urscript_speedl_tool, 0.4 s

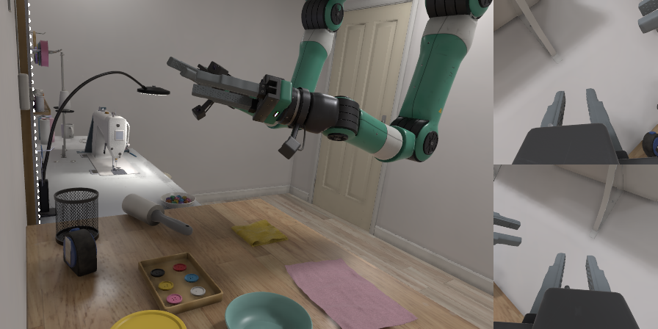R -130 -12 696, -44 -19 -88, -77 -43 48, 27. L -70 13 565, -97 -15 -17, -23 56 80, 28. Base. Camera 352, 2 23 97, 100 -9 0

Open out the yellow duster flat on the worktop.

speedl(in_tool([-0.255, -0.258, -0.099, 0.90, -1.16, -0.05]), a=5) # right
rq_move(190) # right
speedl(in_tool([-0.249, 0.247, -0.145, -1.12, -1.08, 0.15]), a=5) # left
rq_move(192) # left
set_base([0.000, 0.000, 0.000])
